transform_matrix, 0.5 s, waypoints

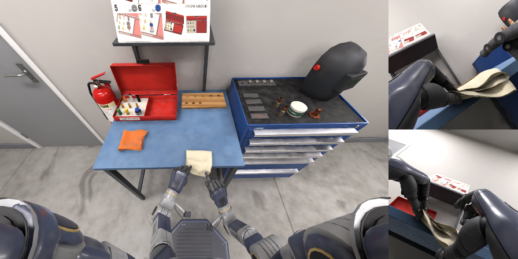R 354 -64 846, 88 46 -11, 10 6 99, 59, tips 15 -4 124, 15 97 125, 6 43 75, -10 40 67, -21 39 60. L 404 23 861, 78 -38 -50, -45 22 -87, 0, tips 15 -39 126, 17 -54 126, 6 -45 63, -10 -43 56, -22 -42 51. Base. Head 0 52. Camera 107 -1 1572, 62 0 -79, 0 -100 0
right matrix: -0.463 0.095 0.881 0.354 0.886 0.056 0.460 -0.064 -0.005 0.994 -0.110 0.846; gripper: 0.059; thumb: 0.015 -0.004 0.124; index: 0.015 0.097 0.125; middle: 0.006 0.043 0.075; ring: -0.010 0.040 0.067; little: -0.021 0.039 0.060
left matrix: -0.438 -0.447 0.780 0.404 -0.899 0.220 -0.379 0.023 -0.002 -0.867 -0.498 0.861; gripper: 0.000; thumb: 0.015 -0.039 0.126; index: 0.017 -0.054 0.126; middle: 0.006 -0.045 0.063; ring: -0.010 -0.043 0.056; little: -0.022 -0.042 0.051
base: 0.000 0.000 0.000
head: -0.001 0.907

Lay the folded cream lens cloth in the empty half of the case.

right matrix: -0.463 0.096 0.881 0.405 0.886 0.056 0.460 -0.050 -0.005 0.994 -0.111 0.846; thumb: 0.015 -0.003 0.124; middle: 0.006 0.044 0.075; ring: -0.011 0.040 0.066
left matrix: -0.438 -0.447 0.780 0.404 -0.899 0.219 -0.379 0.023 -0.002 -0.867 -0.498 0.861; thumb: 0.017 -0.059 0.120; index: 0.019 -0.040 0.122; ring: -0.010 -0.044 0.055
